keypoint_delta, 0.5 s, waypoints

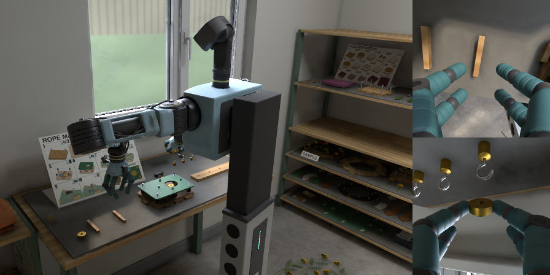R -138 723 1802, -22 65 72, -96 0 -29, 22, tips 19 -19 131, 19 19 131, -19 42 133, -19 -41 133. L -311 696 1260, 0 100 0, 63 0 78, 34, tips 18 25 131, 19 -25 131, -19 -26 131, -19 25 131. Base. Camera 820, 1 34 94, 100 -4 0

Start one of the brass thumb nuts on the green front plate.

R458473501554557422580557453t500516495i500474489m500501500r500499500 L500500499496500497502500504t500500500i500500500m500500500r500500500 B500500500
